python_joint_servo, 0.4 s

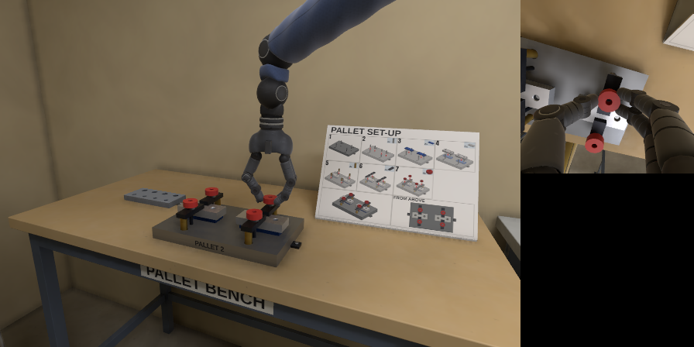R joints 92 69 -112 113 -71 -7 -133, 607 -488 963, -1 1 -100, -8 -100 -1, 27, tips 0 -25 176, 15 25 178, -15 24 178. Torso joints 869. Base. Camera -187 -543 1239, 96 10 -26, 10 -99 1
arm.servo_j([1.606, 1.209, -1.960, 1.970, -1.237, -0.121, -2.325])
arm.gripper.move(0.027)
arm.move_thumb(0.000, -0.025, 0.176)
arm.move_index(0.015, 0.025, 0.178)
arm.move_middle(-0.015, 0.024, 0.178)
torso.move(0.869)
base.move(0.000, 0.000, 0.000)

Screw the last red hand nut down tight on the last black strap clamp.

arm.servo_j([1.548, 1.219, -1.883, 1.967, -1.259, -0.131, -1.542])
arm.gripper.move(0.012)
arm.move_thumb(0.000, -0.010, 0.171)
arm.move_index(0.015, 0.012, 0.173)
arm.move_middle(-0.015, 0.013, 0.174)
